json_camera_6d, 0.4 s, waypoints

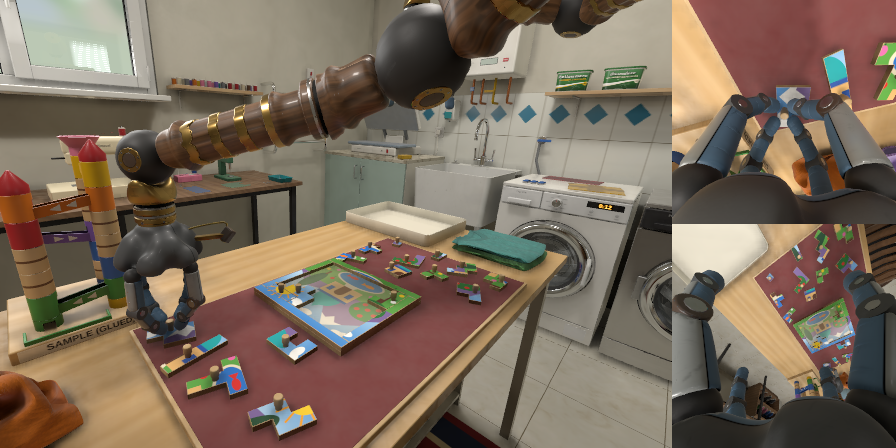R 186 -318 849, -3 95 30, -54 24 -80, 195, tips 0 -110 179, 109 0 179, 0 109 179, -109 0 179. L -296 168 579, -3 95 30, 95 12 -29, 22, tips 0 20 178, 21 0 179, 0 -21 179, -21 0 179. Camera 388, 3 -95 -30
{"right": {"position": [0.186, -0.318, 0.849], "rotation": [0.838, 0.190, -0.511, -0.545, 0.239, -0.804], "gripper": 0.195, "thumb": [0.000, -0.110, 0.179], "index": [0.109, 0.000, 0.179], "middle": [0.000, 0.109, 0.179], "ring": [-0.109, 0.000, 0.179]}, "left": {"position": [-0.296, 0.168, 0.579], "rotation": [0.310, -0.274, 0.910, 0.950, 0.118, -0.288], "gripper": 0.022, "thumb": [0.000, 0.020, 0.178], "index": [0.021, 0.000, 0.179], "middle": [0.000, -0.021, 0.179], "ring": [-0.021, 0.000, 0.179]}}

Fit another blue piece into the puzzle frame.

{"right": {"position": [0.185, -0.318, 0.848], "rotation": [0.838, 0.189, -0.511, -0.545, 0.240, -0.804], "gripper": 0.195, "thumb": [0.000, -0.110, 0.179], "index": [0.109, 0.000, 0.179], "middle": [0.000, 0.109, 0.179], "ring": [-0.109, 0.000, 0.179]}, "left": {"position": [-0.296, 0.171, 0.579], "rotation": [0.309, -0.276, 0.910, 0.950, 0.121, -0.287], "gripper": 0.019, "thumb": [0.000, 0.018, 0.178], "index": [0.018, 0.000, 0.179], "middle": [0.000, -0.018, 0.179], "ring": [-0.018, 0.000, 0.179]}}
